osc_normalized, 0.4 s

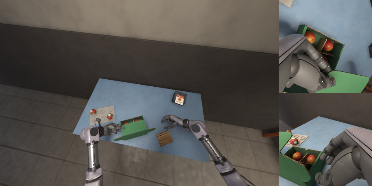R 353 -226 220, -14 73 -67, 98 18 0, 26, tips 15 26 125, 22 68 125, 5 67 125, -11 40 66, -27 38 60. L 396 75 232, -23 -96 -15, -48 -2 88, 3, tips 16 -31 126, 21 -48 125, 5 -50 125, -12 -42 57, -28 -39 52. Base. Head -12 60. Camera 225 -14 978, 49 -10 -87, -21 -98 0

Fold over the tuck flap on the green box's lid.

[0.000, 0.000, 0.000, 0.000, 0.000, 0.000, 0.46, 0.000, 0.000, 0.000, 0.000, 0.000, 0.000, 0.000, 0.000, 0.000, 0.000, 0.000, 0.000, 0.000, 0.000, 0.000, 0.029, 0.011, -0.099, 0.007, -0.131, 0.001, 0.65, -0.003, 0.049, -0.006, 0.008, -0.095, 0.003, 0.000, -0.066, 0.002, 0.001, 0.005, 0.023, -0.002, 0.004, 0.020, 0.000, 0.000, 0.000, 0.000, 0.000]
